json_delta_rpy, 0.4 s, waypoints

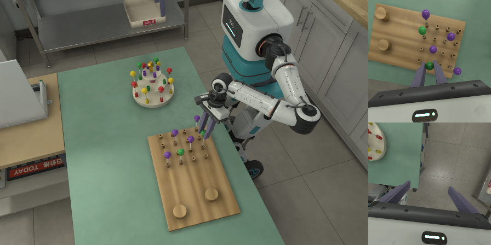R 370 -420 232, 0 0 -100, 0 -100 0, 128. L 384 355 118, 25 8 -97, 32 -95 0, 26. Base. Camera 676 1048 1148, -18 -59 -79, -96 29 0

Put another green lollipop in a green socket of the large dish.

{"right": {"position": {"x": -0.1, "y": 0.0, "z": 0.3}}, "left": {"position": {"x": 21.2, "y": -41.4, "z": 45.4}, "rotation": {"roll": 0.0, "pitch": 0.1, "yaw": 0.5}, "grip": 0.15}}
